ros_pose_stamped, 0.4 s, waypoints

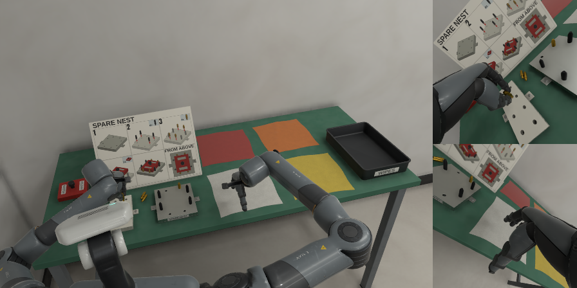R 571 -266 921, 0 0 -100, 99 17 0, 96, tips 17 -13 122, 29 106 123, 6 107 125, -18 107 121. L 611 173 922, -1 0 -100, -100 -4 1, 0, tips 16 -35 123, 24 -57 125, 6 -45 64, -14 -42 57. Base. Camera -315 -205 1778, 82 1 -58, -3 -100 -6
right_pose: {position: {x: 0.5710, y: -0.2657, z: 0.9206}, orientation: {x: 0.645, y: 0.764, z: -0.002, w: 0.001}}
right_gripper: {position: 0.0960}
right_thumb: {thumb_x: 0.0168, thumb_y: -0.0127, thumb_z: 0.1219}
right_index: {index_x: 0.0291, index_y: 0.1060, index_z: 0.1235}
right_middle: {middle_x: 0.0056, middle_y: 0.1070, middle_z: 0.1246}
right_ring: {ring_x: -0.0180, ring_y: 0.1068, ring_z: 0.1211}
left_pose: {position: {x: 0.6112, y: 0.1725, z: 0.9218}, orientation: {x: 0.721, y: -0.693, z: -0.003, w: 0.003}}
left_gripper: {position: 0.0000}
left_thumb: {thumb_x: 0.0164, thumb_y: -0.0351, thumb_z: 0.1235}
left_index: {index_x: 0.0244, index_y: -0.0569, index_z: 0.1252}
left_middle: {middle_x: 0.0056, middle_y: -0.0448, middle_z: 0.0637}
left_ring: {ring_x: -0.0135, ring_y: -0.0423, ring_z: 0.0566}
base: {forward: 0.0000, left: 0.0000, turn_left: 0.000}

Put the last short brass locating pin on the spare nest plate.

right_pose: {position: {x: 0.5709, y: -0.2656, z: 0.9208}, orientation: {x: 0.645, y: 0.764, z: -0.002, w: 0.000}}
left_pose: {position: {x: 0.6989, y: 0.0462, z: 0.9212}, orientation: {x: 0.761, y: -0.648, z: -0.002, w: 0.001}}
left_thumb: {thumb_x: 0.0194, thumb_y: -0.0453, thumb_z: 0.1204}
left_index: {index_x: 0.0233, index_y: -0.0456, index_z: 0.1211}
left_ring: {ring_x: -0.0134, ring_y: -0.0423, ring_z: 0.0565}
